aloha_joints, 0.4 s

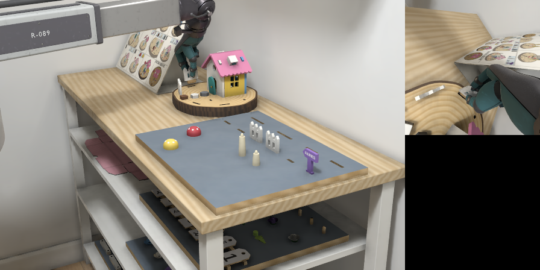R joints -13 90 229 27 -83 -91, 739 235 72, 16 -14 -98, -16 97 -17, 0, tips 15 39 121, 23 54 121, 7 53 122, -8 29 64, -17 31 56. Torso joints 583. Base. Camera 16 -1266 505, 42 83 -36, 89 -46 -3
[-0.222, 1.579, 0.229, 0.477, -1.448, -1.595, 0.00, 0.015, 0.039, 0.121, 0.023, 0.054, 0.121, 0.007, 0.053, 0.122, -0.008, 0.029, 0.064, -0.017, 0.031, 0.056, 0.583, 0.000, 0.000, 0.000]

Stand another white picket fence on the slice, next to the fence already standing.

[-0.221, 1.572, 0.228, 0.479, -1.438, -1.599, 0.00, 0.016, 0.053, 0.115, 0.021, 0.047, 0.118, 0.006, 0.046, 0.118, -0.009, 0.029, 0.062, -0.016, 0.031, 0.057, 0.583, 0.000, 0.000, 0.000]
